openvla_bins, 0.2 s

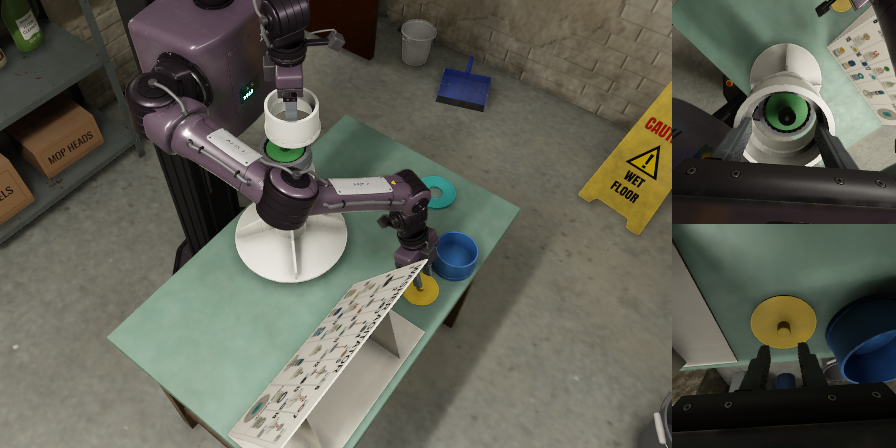R 207 126 1332, 25 72 64, 62 -63 47, 32. L -88 -228 1087, -2 57 82, 9 82 -57, 73. Base. Camera 1915, 2 -58 -82

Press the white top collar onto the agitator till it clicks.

128 128 128 128 128 128 75 117 133 127 127 134 135 178 128 128 128
